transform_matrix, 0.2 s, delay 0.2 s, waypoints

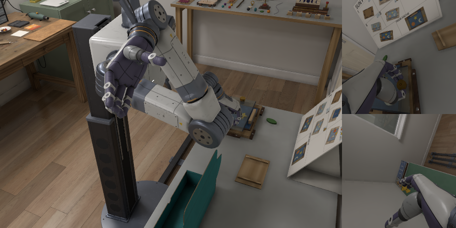R 301 -534 644, 66 -75 5, -62 -58 -53, 96, tips 15 -12 123, 21 106 124, 4 106 125, -13 107 122, -28 104 102. L 393 173 51, 1 -1 -100, -96 -28 0, 25, tips 15 -27 124, 24 -68 125, 6 -67 126, -9 -40 66, -21 -39 59. Base. Camera 524 -985 940, -27 76 -59, 95 31 -3
right matrix: -0.425 -0.619 0.660 0.301 -0.320 -0.580 -0.749 -0.534 0.847 -0.530 0.049 0.644; gripper: 0.096; thumb: 0.015 -0.012 0.123; index: 0.021 0.106 0.124; middle: 0.004 0.106 0.125; ring: -0.013 0.107 0.122; little: -0.028 0.104 0.102
left matrix: 0.284 -0.959 0.008 0.393 -0.959 -0.284 -0.011 0.173 0.013 -0.005 -1.000 0.051; gripper: 0.025; thumb: 0.015 -0.027 0.124; index: 0.024 -0.068 0.125; middle: 0.006 -0.067 0.126; ring: -0.009 -0.040 0.066; little: -0.021 -0.039 0.059
base: 0.000 0.000 0.000

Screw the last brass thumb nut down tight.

right matrix: -0.425 -0.619 0.661 0.301 -0.319 -0.580 -0.749 -0.533 0.847 -0.530 0.049 0.644
left matrix: 0.351 -0.936 0.003 0.393 -0.936 -0.351 0.001 0.172 0.001 -0.003 -1.000 0.051; gripper: 0.023; thumb: 0.015 -0.026 0.124; index: 0.024 -0.064 0.125; middle: 0.006 -0.065 0.125
